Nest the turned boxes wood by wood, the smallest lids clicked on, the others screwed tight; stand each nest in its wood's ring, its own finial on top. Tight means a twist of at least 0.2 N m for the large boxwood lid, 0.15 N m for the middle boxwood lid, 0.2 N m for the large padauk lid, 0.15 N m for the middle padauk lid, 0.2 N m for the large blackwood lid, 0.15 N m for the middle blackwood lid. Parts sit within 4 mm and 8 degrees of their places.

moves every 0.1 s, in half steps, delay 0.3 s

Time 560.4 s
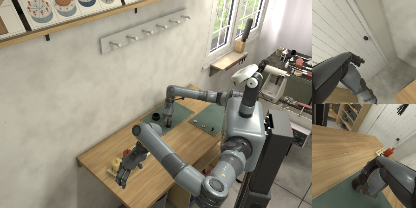C537 R530807611500600501485501401034t518521623i526572625m506571624r486543557e611753606 L476735435501600500575499566096t517513622i529394623m506393625r482393621e548690380

hold
Rt503536487m500484495
hold
R500508500
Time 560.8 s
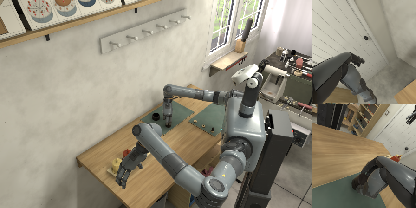C537 R530807611500600502489502401034t518521623i526572625m506571624r486543557e610753606 L476735435501600500575499566096t517513622i529394623m506393625r482393621e548690380

R502514499500508500500
R502510499500548500500
R503510497500592500500
R503510497500614500500
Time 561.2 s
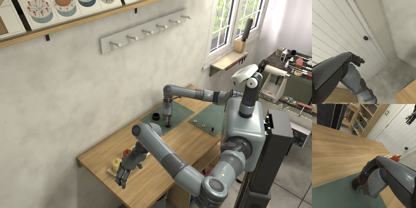C537 R530808611500600501488501401034t516521623i526572625m506572624r486543557e611754605 L476735435501600500575499566096t517513622i529394623m506393625r482393621e548690380

R503510497499618498500e598532456
R502510496497616500500e583540443
R500510497500616500500e565548431
R500510497500616500500e540560416
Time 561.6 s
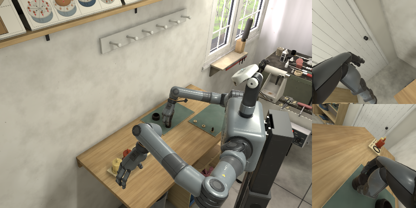C537 R530808611500600502437502423034t516521623i526572625m506572624r486543557e625757602 L476735435501600500575499566096t517513622i529394623m506393625r482393621e548690380

R502510496500616500500e509570400
R500510497500618500500t507536487
R500508497500618500500
R499508496502618499500
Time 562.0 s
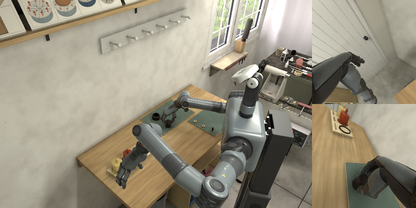C537 R529808610501600501400501499034t515521623i526571625m506572624r486543557e638767588 L476735435501600500575499566096t517513622i529394623m506393625r482393621e548690380

R497508497500610497500
R497500497500568497500
R500492497502516499500
R504492502502456499500
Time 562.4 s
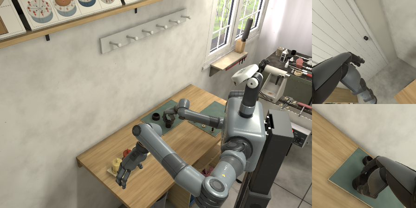C537 R529808610500600501444499583034t516521623i526572625m506572624r486543557e624783562 L476735435501600500575499566096t517513622i529394623m506393625r482393621e548690380

R504496502499406498500e573472564
R504498502500386500500
R504498502498384501500
R501498502498384501500
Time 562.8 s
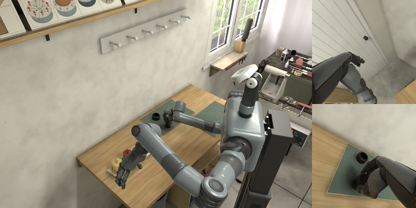C537 R529808610501600501448499585034t517521623i526572625m506572624r486543557e625783563 L476735435501600500575499566096t517513622i529394623m506393625r482393621e548690380

R501498502498384501500
R500496503498384501500e485432592
R500496503498384501500
R500496503498384501500e428458561
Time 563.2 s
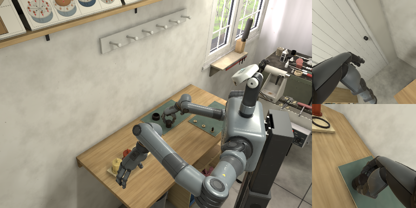C537 R530808610502600502401501515034t517521623i526572625m506572624r486543557e638771584 L476735435501600500575499566096t517513622i529394623m506393625r482393621e548690380

R498494504497384500500
R497496503497382500500
R497498503497390500500
R500504503497432500500
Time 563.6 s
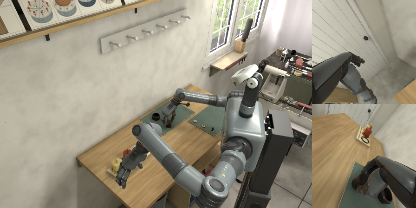C537 R530808611501600503425502434034t517521623i526572625m506572624r486543557e630758601 L476735435501600500575499566096t517513622i529394623m506393625r482393621e548690380

R501510502500484500500
R503510497500546500500
R503508497500594500500
R503508497499612498500e600530467
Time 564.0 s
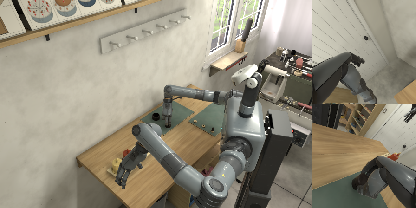C537 R530808611500600501488501401034t517521623i526572625m506572624r486543557e611753606 L476735435501600500575499566096t517513622i529394623m506393625r482393621e548690380

R503510497499616498500e598532456
R502510496500618500500t507536487m500483493e588534446
R502508496500618500500e568546432
R502508496500616500500e540562416
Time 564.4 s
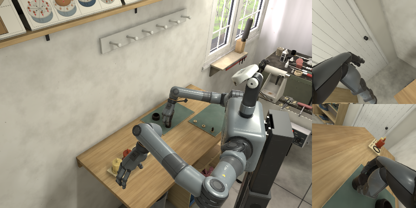C537 R530809611501600501429502430034t516521623i526572625m506572624r486543557e630759600 L476735435501600500575499566096t517513622i529394623m506393625r482393621e548690380

R500510497500616500500e509572400
R499508496500618500500e480574393
R497508497500618500500
R497508497500618500500
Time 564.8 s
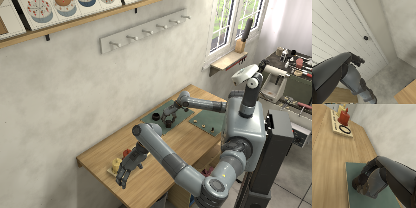C537 R530809610501600501400501499034t517521623i526572625m506572624r486543557e639767589 L476735435501600500575499566096t517513622i529394623m506393625r482393621e548690380

R496506498502610499500
R497498497502568499500
R499492498502516499500
R501492502502456499500
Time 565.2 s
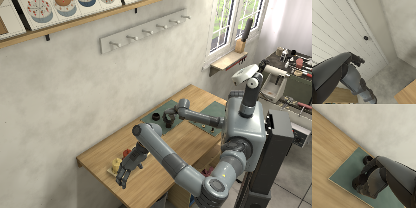C537 R530809610500600500444500583034t518521623i526572625m506571624r486543557e625783563 L476735435501600500575499566096t517513622i529394623m506393625r482393621e548690380

R504496502500408500500e571472561
R506498501500388500500
R503496500498382501500
R500496503498382501500
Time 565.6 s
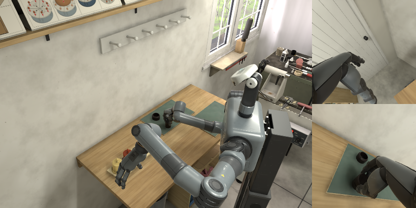C537 R529808610501600501448500585034t518521623i526572625m506571624r486543557e625783564 L476735435501600500575499566096t517513622i529394623m506393625r482393621e548690380

R500498503498384501500
R500498503498384501500e484430591
R501494504498384501500
R499494506497384503500t503537487m500484495e429458558
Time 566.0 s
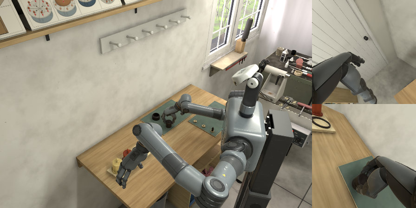C537 R530808610502600502401502515034t519521623i526572625m506571624r486543557e638770584 L476735435501600500575499566096t517513622i529394623m506393625r482393621e548690380

R498496504497384500500
R496496501497384500500
R496496501497392500500
R498496501497432500500
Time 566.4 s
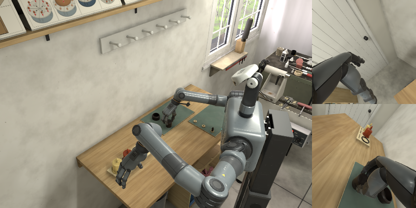C537 R530808611501600502425502434034t518521623i526572625m506571624r486543557e630758601 L476735435501600500575499566096t517513622i529394623m506393625r482393621e548690380

hold
R503496500
hold
hold
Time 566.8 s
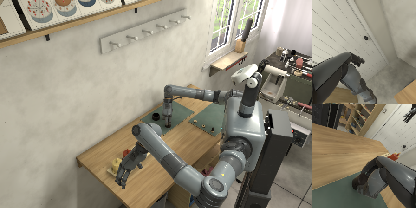C537 R530808611500600501489501401034t517521623i526572625m506572624r486543557e611752606 L476735435501600500575499566096t517513622i529394623m506393625r482393621e548690380

hold
R497502500
hold
R500500500
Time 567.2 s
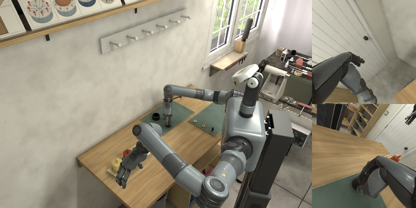C537 R530807612500600501489501401034t517521623i526572625m506572624r486543557e611752606 L476735435501600500575499566096t517513622i529394623m506393625r482393621e548690380

hold
hold
hold
R499508498501498502500
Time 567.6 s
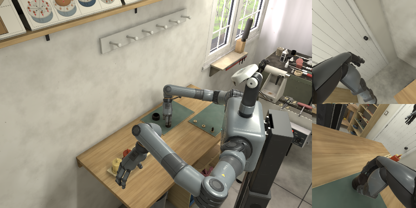C537 R530807612500600501489501401034t517521623i526572625m506572624r486543557e610753606 L476735435501600500575499566096t517513622i529394623m506393625r482393621e548690380

R500516497501506502500
R502514496500548500500
R502510496500594500500
R503510497500612500500
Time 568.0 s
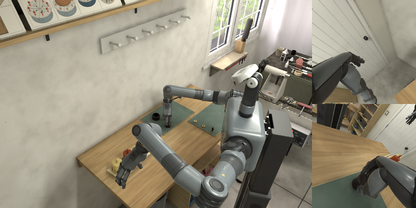C537 R529809612500600501487501401034t517521623i526572625m506572624r486543557e611753606 L476735435501600500575499566096t517513622i529394623m506393625r482393621e548690380

R503510497498616501500e600532458
R502510496498618501500e587540445
R502510496497618500500e567548433
R502510496498616501500t507536487m500483493e540562416
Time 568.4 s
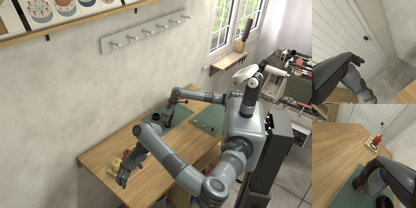C537 R529809611500600502429502429034t516521623i526571625m506572624r486543557e625756603 L477735435501600500575499566096t517513622i529394623m506393625r482393621e548690380

R502510496500616500500e510574399
R501510494500616500500
R499510496500618500500
R497510497500618500500
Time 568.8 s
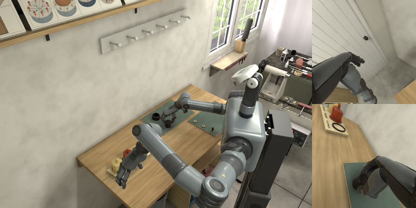C537 R529809610500600501400500510034t516522623i526572625m506572624r486543557e639766589 L476735435501600500575499566096t517513622i529394623m506393625r482393621e548690380

R497508497500610500500
R498500494500568497500
R499494496500516497500
R501494502502456499500e538488531
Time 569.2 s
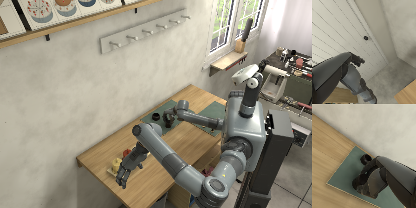C537 R529809610499600501444499583034t517521623i526572625m506572624r486543557e630781567 L476735435501600500575499566096t517513622i529394623m506393625r482393621e548690380

R504496502500408500500
R506496501500386500500
R504496502500382500500
R501498502498384501500
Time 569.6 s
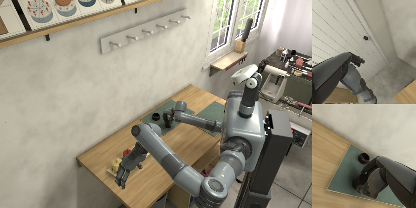C537 R529808610501600501432500573034t517521623i526572625m506572624r486543557e630781568 L476735435501600500575499566096t517513622i529394623m506393625r482393621e548690380

R498498501498384501500
R500496503498384501500e483426594
R501496504498384501500
R500496503497384500500e426458561
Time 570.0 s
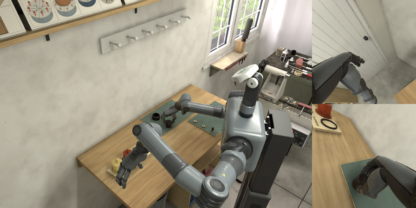C537 R530809610501600502400502493034t518521623i526572625m506572624r486543557e639766590 L476735435501600500575499566096t517513622i529394623m506393625r482393621e548690380

R497496503497384500500
R496496501497382500500
R497496503498390501500
R498502501500432500500
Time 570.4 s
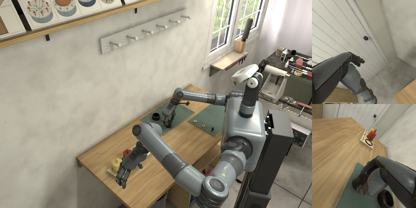C537 R530808611501600503433502426034t518521623i526572625m506572624r486543557e630757601 L476735435501600500575499566096t517513622i529394623m506393625r482393621e548690380

R500510500499484498500
R504510499499546498500
R506510498500594500500
R506510498500612500500
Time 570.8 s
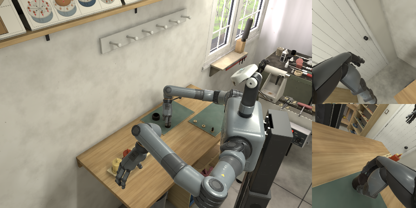C537 R529809611500600502489502401034t518521623i526572625m506572623r486543557e611753606 L476735435501600500575499566096t517513622i529394623m506393625r482393621e548690380

R506510498497616500500e601530459
R503510497497618500500e588538446
R502510496500618500500e568546434
R501510494500616500500e541562415
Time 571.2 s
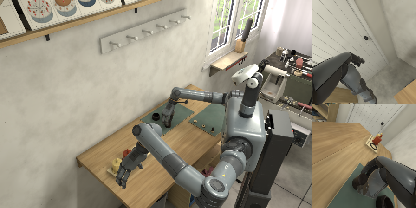C537 R530809611500600502422502438034t517521623i526571624m506572623r486543557e630757601 L476735435501600500575499566096t517513622i529394623m506393625r482393621e548690380

R501510494498616501500e510578399
R502510496500618500500e480580390
R499510496500618500500
R497510497500618500500
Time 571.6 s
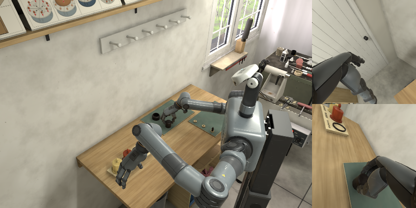C537 R529809610501600501400501509034t517521623i526571625m506572623r486543557e639765590 L476735435501600500575499566096t517513622i529394623m506393625r482393621e548690380

R497508497502610499500
R496500495502568499500
R496494495502516499500 L498500501
R500494500500456500500
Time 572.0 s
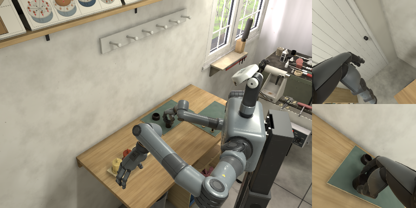C537 R529809610500600501444499583034t517521623i526572625m506572623r486543557e630781568 L476735435501600500575499566096t517513622i529394623m506393625r482393621e548690380

R504496502500408500500e573470564
R507496502500388500500 L504498502
R506496501500384500500
R501498502498382501500
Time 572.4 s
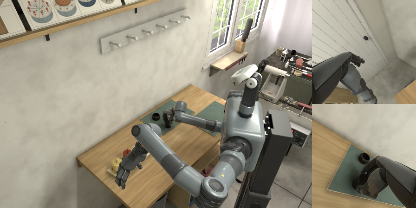C537 R529809609501600501439499580034t518521623i526572625m506572623r486543557e626782564 L476735435501600500575499566096t517513622i529394623m506393625r482393621e548690380

R500498503498382501500
R500496503498384501500e481426590
R499496506498386501500
R498496504498384501500e426460558
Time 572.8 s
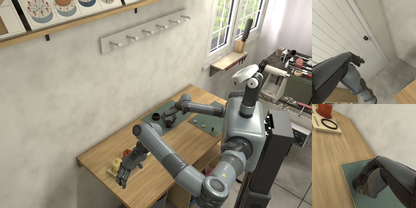C537 R530809610501600502400501504034t518521623i526572625m506572623r486543557e639769585 L476735435501600500575499566096t517513622i529394623m506393625r482393621e548690380

R498494504497384500500
R497494503497384500500
R496496501499392498500
R497496500499432498500
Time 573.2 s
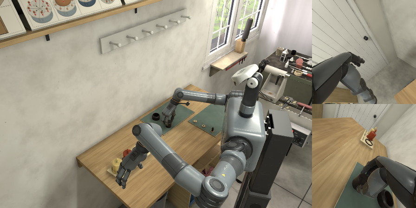C537 R530808611500600502441502419034t518521623i526572625m506572623r486543557e625755604 L476735435501600500575499566096t517513622i529394623m506393625r482393621e548690380

R500494500500476500500
R502496499500496500500m500484495
R503498500
R500500500
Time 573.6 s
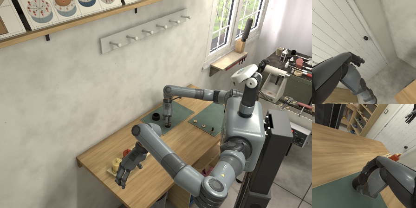C537 R529808611500600502489502401034t518521623i526572625m506572623r486543557e611752607 L476735435501600500575499566096t517513622i529394623m506393625r482393621e548690380

hold
hold
hold
R502506499
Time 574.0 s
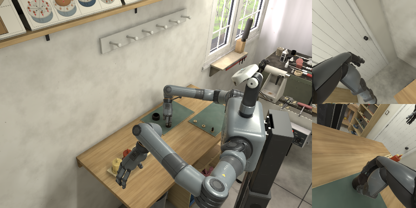C537 R530808611500600502489502401034t518521623i526572625m506572624r486543557e611752607 L476735435501600500575499566096t517513622i529394623m506393625r482393621e548690380

R503514500500508500500
R503512500500548500500
R504510499500592500500
R504510499500612500500
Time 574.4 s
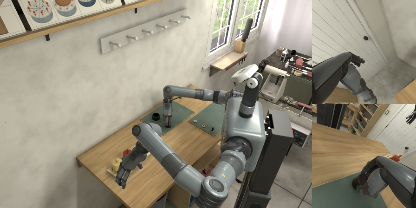C537 R530809611500600502487501401034t518521623i526572625m506572624r486543557e611752606 L476735435501600500575499566096t517513622i529394623m506393625r482393621e548690380

R504510499497616500500e599528460
R503510497497618500500e588534449
R502510496500618500500e569544436
R502510496500616500500e544562418
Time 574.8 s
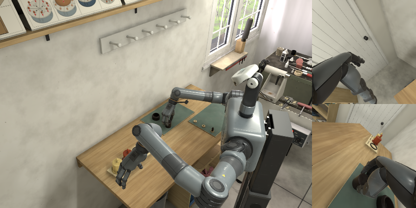C537 R530809611501600501422501438034t517521623i526572625m506572624r486543557e630756602 L476735435501600500575499566096t517513622i529394623m506393625r482393621e548690380

R502510496500616500500e512578400
R502510496500616500500e480582393
R500510497502618499500e454574396
R499510496500618497500
